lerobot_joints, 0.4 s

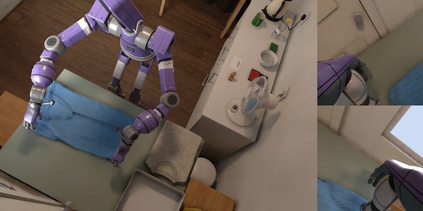R joints 91 34 -71 56 55 -49 28, 707 -257 912, 5 0 -100, 100 -1 5, 50, tips 15 14 124, 21 79 125, 4 79 125, -13 79 121. L joints 86 40 -68 70 48 -52 34, 670 253 900, 4 0 -100, -100 1 -4, 50, tips 15 -14 125, 21 -79 125, 4 -80 125, -12 -80 121. Torso joints 458. Base. Camera 957 378 2426, -42 -3 -91, -42 89 16
{"right_j1.pos": 91.3, "right_j2.pos": 34.1, "right_j3.pos": -71.0, "right_j4.pos": 56.4, "right_j5.pos": 54.5, "right_j6.pos": -48.7, "right_j7.pos": 27.6, "right_grip.pos": 52, "right_thumb_x.pos": 14.5, "right_thumb_y.pos": 14.4, "right_thumb_z.pos": 124.4, "right_index_x.pos": 21.0, "right_index_y.pos": 78.7, "right_index_z.pos": 125.1, "right_middle_x.pos": 3.9, "right_middle_y.pos": 79.4, "right_middle_z.pos": 125.1, "right_ring_x.pos": -12.7, "right_ring_y.pos": 79.3, "right_ring_z.pos": 121.3, "left_j1.pos": 85.8, "left_j2.pos": 40.3, "left_j3.pos": -68.2, "left_j4.pos": 70.4, "left_j5.pos": 48.5, "left_j6.pos": -52.0, "left_j7.pos": 34.4, "left_grip.pos": 52, "left_thumb_x.pos": 14.9, "left_thumb_y.pos": -14.3, "left_thumb_z.pos": 124.6, "left_index_x.pos": 21.0, "left_index_y.pos": -79.1, "left_index_z.pos": 125.4, "left_middle_x.pos": 3.8, "left_middle_y.pos": -79.6, "left_middle_z.pos": 125.3, "left_ring_x.pos": -12.4, "left_ring_y.pos": -79.7, "left_ring_z.pos": 121.4, "t1.pos": 458.1, "forward.pos": 0.0, "left.pos": 0.0, "turn_left.pos": 0.0}

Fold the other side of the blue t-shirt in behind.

{"right_j1.pos": 84.8, "right_j2.pos": 31.9, "right_j3.pos": -47.4, "right_j4.pos": 62.4, "right_j5.pos": 41.3, "right_j6.pos": -58.7, "right_j7.pos": 21.7, "right_grip.pos": 52, "right_thumb_x.pos": 14.6, "right_thumb_y.pos": 14.6, "right_thumb_z.pos": 124.4, "right_index_x.pos": 20.9, "right_index_y.pos": 78.3, "right_index_z.pos": 125.1, "right_middle_x.pos": 3.9, "right_middle_y.pos": 78.7, "right_middle_z.pos": 125.1, "right_ring_x.pos": -12.7, "right_ring_y.pos": 78.9, "right_ring_z.pos": 121.3, "left_j1.pos": 78.5, "left_j2.pos": 36.9, "left_j3.pos": -46.2, "left_j4.pos": 75.1, "left_j5.pos": 39.1, "left_j6.pos": -61.5, "left_j7.pos": 26.8, "left_grip.pos": 53, "left_thumb_x.pos": 15.0, "left_thumb_y.pos": -14.4, "left_thumb_z.pos": 124.6, "left_index_x.pos": 20.9, "left_index_y.pos": -79.0, "left_index_z.pos": 125.4, "left_middle_x.pos": 3.8, "left_middle_y.pos": -79.7, "left_middle_z.pos": 125.3, "left_ring_x.pos": -12.4, "left_ring_y.pos": -80.1, "left_ring_z.pos": 121.4, "t1.pos": 414.6, "forward.pos": 0.1, "left.pos": 0.1, "turn_left.pos": 0.0}
